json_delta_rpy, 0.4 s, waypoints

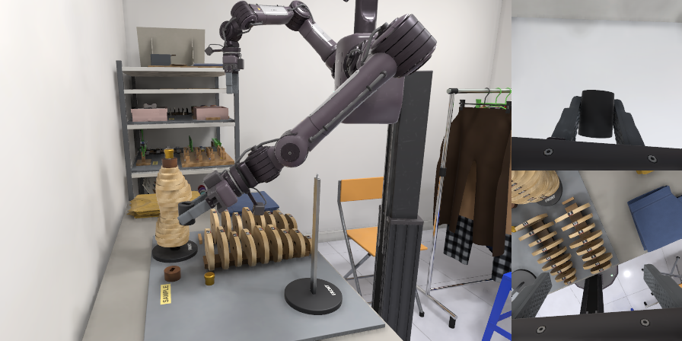R 515 -80 575, 0 0 -100, 0 -100 0, 110. L 520 540 309, 83 21 -52, -25 97 0, 35. Base. Camera 287 1245 580, 10 -97 -23, -99 -10 0

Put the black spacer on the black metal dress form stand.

{"right": {"position": {"x": -0.8, "y": -0.3, "z": 0.7}}, "left": {"position": {"x": -118.8, "y": -51.7, "z": 42.1}, "rotation": {"roll": -1.9, "pitch": 4.8, "yaw": -25.7}, "grip": 0.00}}
